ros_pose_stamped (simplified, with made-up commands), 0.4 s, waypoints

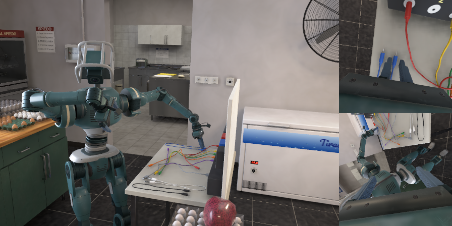R 418 -114 412, -48 61 -62, 35 -52 -78, 110. L 205 706 35, 29 17 -94, 52 -85 1, 21. Base. Camera 1606 -738 771, -75 61 -24, 63 78 2
right_pose: {position: {x: 0.4184, y: -0.1143, z: 0.4117}, orientation: {x: -0.857, y: -0.276, z: 0.152, w: 0.407}}
right_gripper: {position: 0.1100}
left_pose: {position: {x: 0.2046, y: 0.7064, z: 0.0346}, orientation: {x: -0.949, y: -0.267, z: -0.163, w: 0.042}}
left_gripper: {position: 0.0208}
base: {forward: 0.0000, left: 0.0000, turn_left: 0.000}

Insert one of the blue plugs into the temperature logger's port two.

right_pose: {position: {x: 0.4184, y: -0.1143, z: 0.4118}, orientation: {x: -0.857, y: -0.276, z: 0.152, w: 0.407}}
left_pose: {position: {x: 0.2036, y: 0.7066, z: 0.0117}, orientation: {x: -0.949, y: -0.267, z: -0.159, w: 0.044}}
